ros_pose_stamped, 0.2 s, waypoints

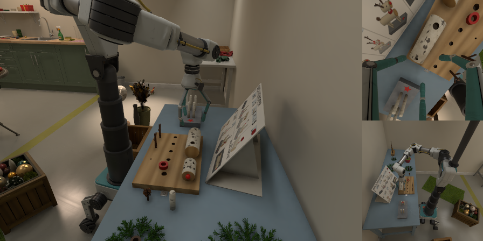R 454 -64 109, 0 0 -100, -99 -17 0, 96, tips 0 -54 199, 47 27 199, -47 27 200. Base. Camera 649 -829 511, -26 85 -46, 95 30 1
pose: {position: {x: 0.4536, y: -0.0638, z: 0.1086}, orientation: {x: 0.764, y: -0.646, z: -0.001, w: 0.000}}
gripper: {position: 0.0956}
thumb: {thumb_x: 0.0000, thumb_y: -0.0541, thumb_z: 0.1995}
index: {index_x: 0.0472, index_y: 0.0271, index_z: 0.1992}
middle: {middle_x: -0.0468, middle_y: 0.0271, middle_z: 0.1996}
base: {forward: 0.0000, left: 0.0000, turn_left: 0.000}

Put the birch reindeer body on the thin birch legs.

pose: {position: {x: 0.4672, y: -0.1147, z: 0.0904}, orientation: {x: 0.764, y: -0.646, z: -0.003, w: 0.003}}
index: {index_x: 0.0473, index_y: 0.0271, index_z: 0.1992}
middle: {middle_x: -0.0469, middle_y: 0.0270, middle_z: 0.1996}
base: {forward: 0.0000, left: -0.0009, turn_left: 0.000}
